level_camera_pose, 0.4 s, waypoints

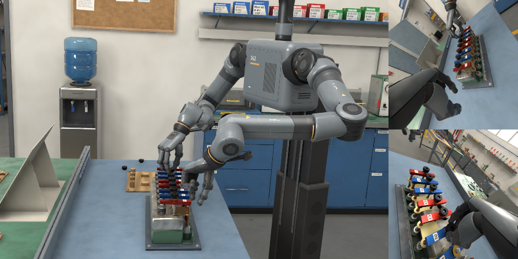R -58 539 1643, 1 100 0, -73 1 -69, 17, tips 16 30 123, 25 64 125, 6 63 124, -13 40 59. L 30 502 1264, -13 98 -11, 66 0 -75, 13, tips 16 -26 123, 25 -67 125, 6 -43 74, -13 -40 67. Base. Camera 719, 1 23 97, 100 -5 0
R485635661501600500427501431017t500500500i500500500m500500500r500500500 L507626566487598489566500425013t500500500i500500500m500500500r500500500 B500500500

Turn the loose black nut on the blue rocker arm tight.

R485635660501600501400501503002t502509497i499493498m500496499r500501499 L507626566487598489566500425012i500501500
